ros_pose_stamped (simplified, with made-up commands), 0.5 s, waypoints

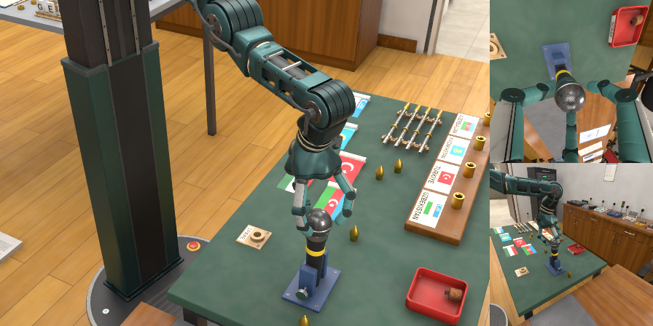R 616 -117 177, 26 -11 -96, 88 -38 29, 59, tips 0 -38 153, 33 19 153, -33 19 152. Camera 1041 -802 870, -54 61 -58, 75 66 -1
pose: {position: {x: 0.6158, y: -0.1173, z: 0.1774}, orientation: {x: 0.827, y: 0.544, z: 0.079, w: 0.120}}
gripper: {position: 0.0593}
thumb: {thumb_x: 0.0000, thumb_y: -0.0381, thumb_z: 0.1526}
index: {index_x: 0.0325, index_y: 0.0188, index_z: 0.1527}
middle: {middle_x: -0.0331, middle_y: 0.0191, middle_z: 0.1523}

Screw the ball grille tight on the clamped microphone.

pose: {position: {x: 0.6161, y: -0.1167, z: 0.1776}, orientation: {x: 0.840, y: 0.523, z: 0.075, w: 0.122}}
gripper: {position: 0.0337}
thumb: {thumb_x: 0.0000, thumb_y: -0.0339, thumb_z: 0.1527}
index: {index_x: 0.0231, index_y: 0.0132, index_z: 0.1527}
middle: {middle_x: -0.0264, middle_y: 0.0156, middle_z: 0.1522}
